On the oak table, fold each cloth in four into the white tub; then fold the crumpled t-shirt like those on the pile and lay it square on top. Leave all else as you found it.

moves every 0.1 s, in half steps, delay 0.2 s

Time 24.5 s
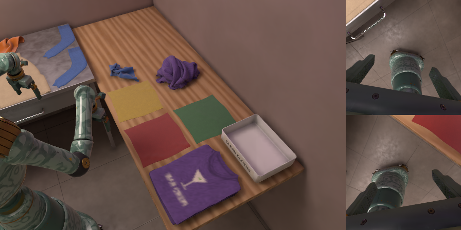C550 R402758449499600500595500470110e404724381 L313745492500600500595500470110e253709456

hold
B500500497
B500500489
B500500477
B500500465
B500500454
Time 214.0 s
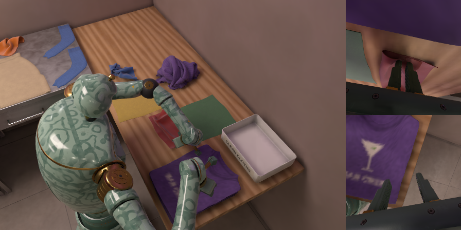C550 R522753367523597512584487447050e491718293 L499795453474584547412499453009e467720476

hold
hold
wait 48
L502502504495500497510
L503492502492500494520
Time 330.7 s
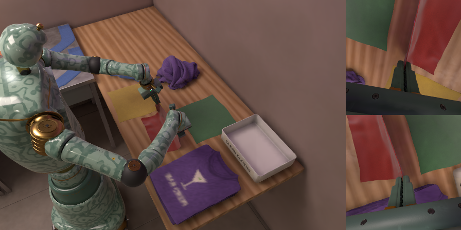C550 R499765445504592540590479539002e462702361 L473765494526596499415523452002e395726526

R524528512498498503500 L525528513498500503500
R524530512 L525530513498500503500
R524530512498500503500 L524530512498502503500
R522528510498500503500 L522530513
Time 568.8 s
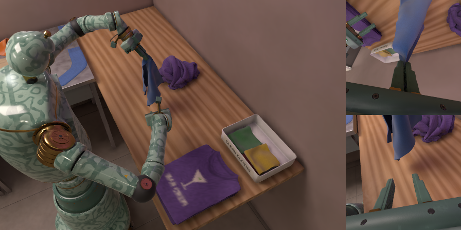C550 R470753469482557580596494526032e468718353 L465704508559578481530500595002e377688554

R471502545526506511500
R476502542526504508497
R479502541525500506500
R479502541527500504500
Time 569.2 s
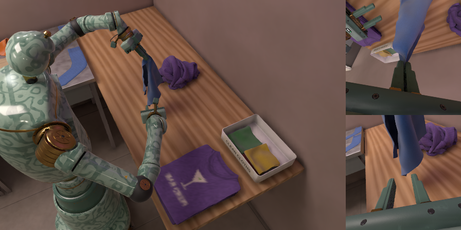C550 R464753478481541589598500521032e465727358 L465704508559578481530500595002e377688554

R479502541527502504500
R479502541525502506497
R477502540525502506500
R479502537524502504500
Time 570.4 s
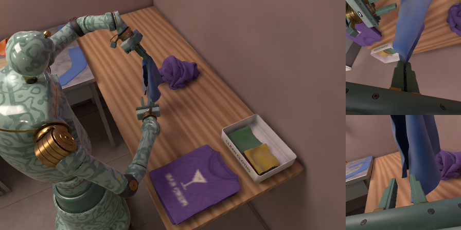C550 R456754494480507598598500520026e447749371 L465704508559578481530500595002e377688554

R494498530
R492498529
R493498527
R493498527
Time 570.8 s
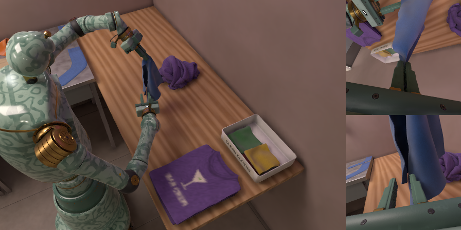C550 R455754500480507598598500520026e448748375 L465704508559578481530500595002e377689554

R494498530
R494498523
hold
R499498502
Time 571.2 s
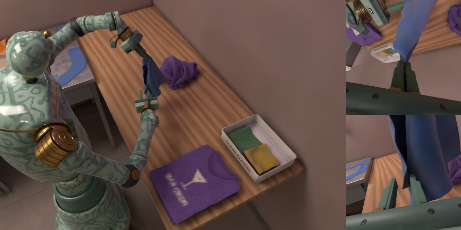C550 R454753505480507598598500520026e448748381 L465704508559578481530500595002e377689554

hold
hold
R498500499500500500490
hold
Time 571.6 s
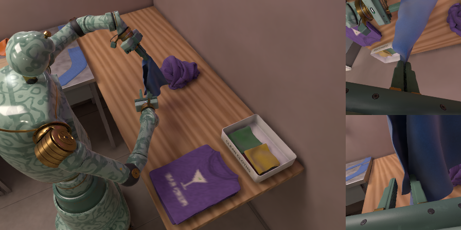C550 R454753507480507598598500520026e448748383 L465704508559578481530500595002e377689554

hold
hold
R500498500500500500492
hold
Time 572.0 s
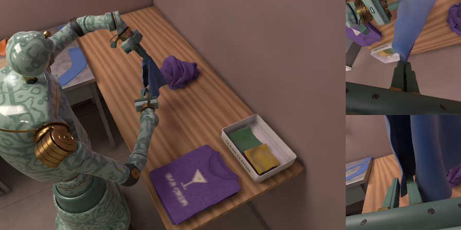C550 R454753507480507598598500520016e448748383 L465704508559578481530500595002e377689554

R500500500500500500504
R498500499500500500495
hold
hold
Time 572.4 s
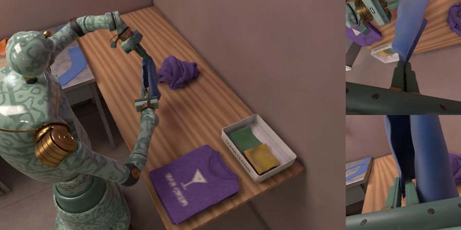C550 R454754507480507598598500520009e448748383 L465704508559578481530500595002e377689554

hold
hold
hold
hold
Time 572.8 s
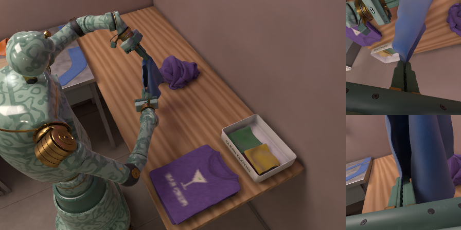C550 R454753507480507598598500520002e448748382 L465704508559578481530500595002e377689554

hold
hold
R505498489493500495500 L496500499496490502500
R512496476487502491500 L492502501489478505500
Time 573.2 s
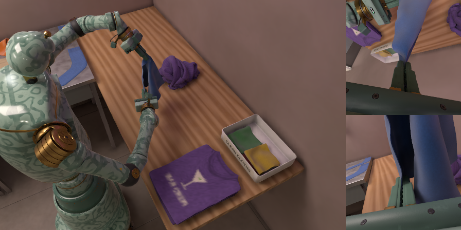C550 R454753507480507598598500520002e448748382 L465704508559578481530500595002e377689554

R516494470485502490500 L490502503485472504500
R515494469484500491500 L490502503486472502500
R513494470484500491500e549444471 L489504505488472504500
R513494470484500489500 L490504503488472504500
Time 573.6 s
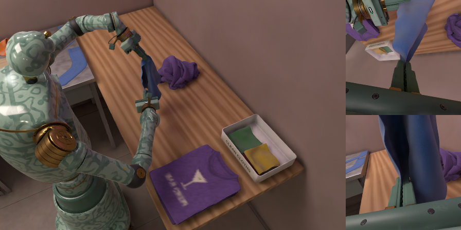C550 R456753502482516597598497519002e455742378 L464704508560579484515508599002e376688555

R515494469484500489500 L492502501486470502500
R513494470484502491500 L490502503486472502500
R515494471484502491500 L488502504485472504500
R513494470484500491500 L489504502487472505500
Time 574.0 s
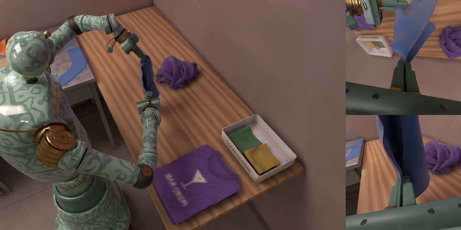C550 R459752496484529594598491519002e464732372 L462705509561578490494518598002e374687555

R513492470484500491500 L492506501488472504500
R512490472482500490500 L493508503488472504500
R513488475484502489500 L492508501486472502500
R510488475485502490500 L492510501486470502500
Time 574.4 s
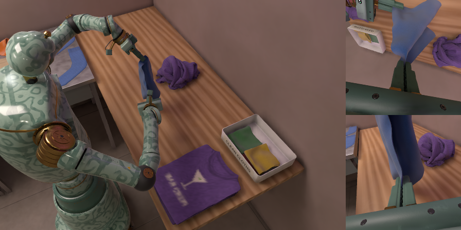C550 R462751489487541590597488520002e467727368 L460706510561579494474527593002e373685556

R511488474485500490500 L493510500488472504500
R512490472484500491500 L493508500488472504500
R512490472482500490500 L492510501488472504500
R512488472482500490500 L492510501486472502500
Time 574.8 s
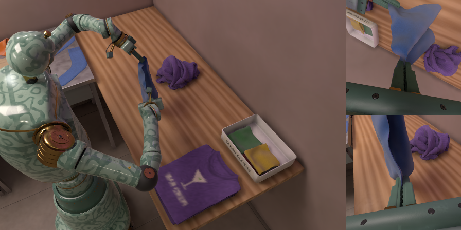C550 R465749484491552585596482521002e469722365 L459708510560580499455535582002e373684556

R511488474482502490500 L490510500485472504500
R512488472484502491500 L491510499485470504500
R510486475485500490500 L494510498488472504500
R509484477485500490500 L494514498488472504500
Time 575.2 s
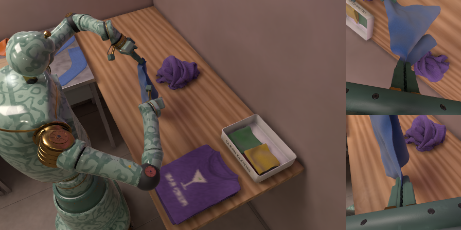C550 R468747478496562578595479522002e472716363 L457711510557582503438541567002e373683556

R508482479482500490500 L495516497488472504500
R508482479482502490500 L493516495486472502500
R510482478484502491500 L493516495486472502500
R510482478484500491500 L493516495486472502500
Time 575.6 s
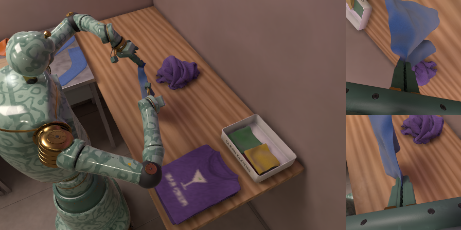C550 R470743473500571571593475525002e474709362 L456714510554584507425545549002e374682555

R508482479484500491500 L496516495487472505500
R508482479484502489500 L496514495487472505500
R510482478484502489500 L493514495488472504500
R509480477484500491500 L493516495486472502500
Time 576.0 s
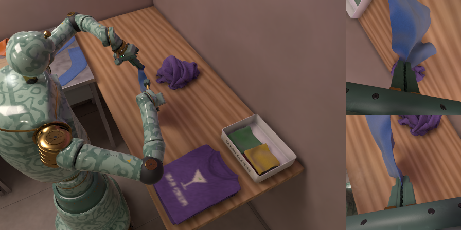C550 R472740469506578562592471527002e475703362 L455717509551586509416547527002e376682554

R507480480484500491500 L496518492486472502500
R506480485482502490500 L497520490486472502500
R505480486482502490500 L498518489488472504500
R506478485482500490500 L498520489487470505500
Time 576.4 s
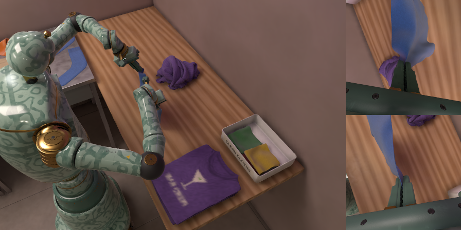C550 R474736464512584553590468530002e477696363 L454721507547588510412547505002e378681553

R506478485485500490500 L498518489486472502500
R506478485485500490500 L498520489486472502500
R505478486484502491500 L498520489486472502500
R505478486482502490500 L498518489486472502500
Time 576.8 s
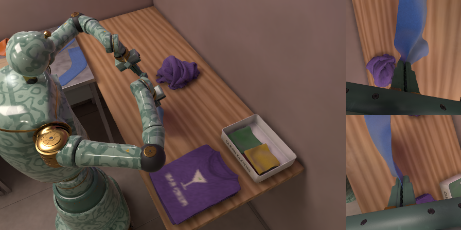C550 R475732461519589542588465533002e478690366 L454725505543590511412544482002e381681552

R506478485482500490500 L498518489488472504500
R505480486485500490500 L498518489488474504500
R502486490492502494500 L499510492492484501500
L498504496
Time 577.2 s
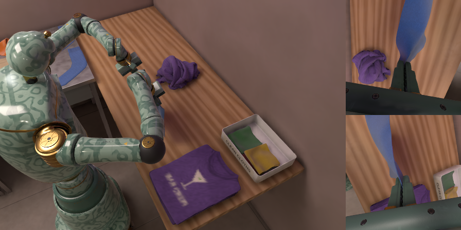C550 R477728458525591531585464537002e478682370 L454730503538592511417539460002e383681551

R500498500498500499500
hold
L500498500500498500500
hold
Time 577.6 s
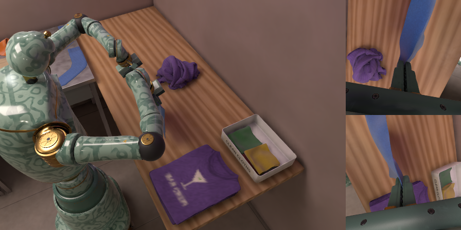C550 R477727457527592529585463538002e478680371 L454731502537592510419538455002e384681550

hold
L498500499
hold
hold
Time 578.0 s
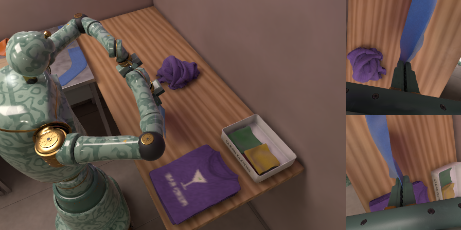C550 R477726457527592528585463538002e478680371 L454731502537592510419538454002e384681550

hold
hold
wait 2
R490512493 L489508495
R480524486502498501500 L478518490
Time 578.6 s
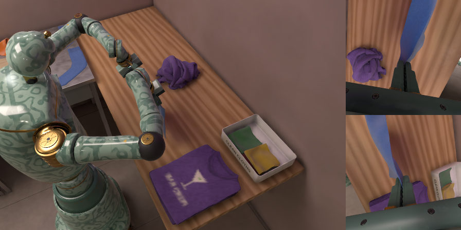C550 R477727457527592529585463538002e478680371 L454731502537592510419538454002e384681550

R474530484504500501500 L473524486
R474530484503500502500 L473524486
R477530484503500502500 L475524487
R479530485 L476524488499500502500
